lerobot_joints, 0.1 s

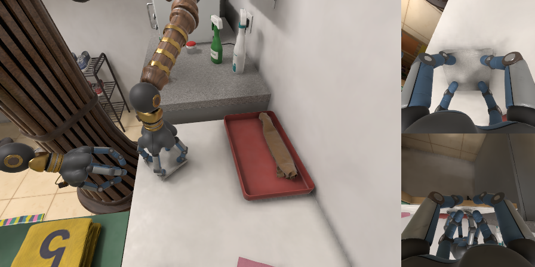R joints 102 76 -146 145 8 -32 -9, 397 -214 834, 56 46 -69, -8 86 51, 40, tips 0 -30 179, 30 0 179, 0 30 179, -30 0 179. L joints 8 91 -115 101 85 -65 22, 542 -116 842, 0 0 -100, -29 96 -1, 85, tips 0 52 179, 52 0 179, 0 -53 179, -52 0 179. Torso joints 338. Base. Camera 834 -444 1419, -26 62 -74, 94 33 -5
{"right_j1.pos": 101.5, "right_j2.pos": 76.2, "right_j3.pos": -146.1, "right_j4.pos": 144.7, "right_j5.pos": 7.6, "right_j6.pos": -32.5, "right_j7.pos": -8.9, "right_grip.pos": 20, "right_thumb_x.pos": 0.0, "right_thumb_y.pos": -29.7, "right_thumb_z.pos": 178.9, "right_index_x.pos": 29.7, "right_index_y.pos": 0.0, "right_index_z.pos": 178.8, "right_middle_x.pos": -0.1, "right_middle_y.pos": 29.7, "right_middle_z.pos": 178.9, "right_ring_x.pos": -29.6, "right_ring_y.pos": -0.2, "right_ring_z.pos": 178.8, "left_j1.pos": 7.6, "left_j2.pos": 90.6, "left_j3.pos": -115.2, "left_j4.pos": 101.4, "left_j5.pos": 84.9, "left_j6.pos": -64.8, "left_j7.pos": 21.9, "left_grip.pos": 43, "left_thumb_x.pos": 0.0, "left_thumb_y.pos": 51.8, "left_thumb_z.pos": 178.6, "left_index_x.pos": 51.7, "left_index_y.pos": -0.4, "left_index_z.pos": 178.5, "left_middle_x.pos": 0.3, "left_middle_y.pos": -52.5, "left_middle_z.pos": 178.8, "left_ring_x.pos": -51.8, "left_ring_y.pos": 0.0, "left_ring_z.pos": 178.8, "t1.pos": 338.0, "forward.pos": 0.0, "left.pos": 0.0, "turn_left.pos": 0.0}

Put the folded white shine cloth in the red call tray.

{"right_j1.pos": 101.5, "right_j2.pos": 76.2, "right_j3.pos": -146.1, "right_j4.pos": 144.7, "right_j5.pos": 7.7, "right_j6.pos": -32.5, "right_j7.pos": -8.8, "right_grip.pos": 20, "right_thumb_x.pos": 0.0, "right_thumb_y.pos": -29.7, "right_thumb_z.pos": 178.8, "right_index_x.pos": 29.4, "right_index_y.pos": 0.0, "right_index_z.pos": 178.8, "right_middle_x.pos": -0.1, "right_middle_y.pos": 29.3, "right_middle_z.pos": 178.9, "right_ring_x.pos": -29.7, "right_ring_y.pos": -0.2, "right_ring_z.pos": 178.7, "left_j1.pos": 7.2, "left_j2.pos": 90.4, "left_j3.pos": -115.3, "left_j4.pos": 101.9, "left_j5.pos": 84.5, "left_j6.pos": -64.9, "left_j7.pos": 30.9, "left_grip.pos": 45, "left_thumb_x.pos": 0.0, "left_thumb_y.pos": 52.0, "left_thumb_z.pos": 179.1, "left_index_x.pos": 53.6, "left_index_y.pos": -1.4, "left_index_z.pos": 179.0, "left_middle_x.pos": -0.2, "left_middle_y.pos": -53.8, "left_middle_z.pos": 179.8, "left_ring_x.pos": -52.0, "left_ring_y.pos": 0.0, "left_ring_z.pos": 178.9, "t1.pos": 337.1, "forward.pos": 0.0, "left.pos": 0.1, "turn_left.pos": 0.0}
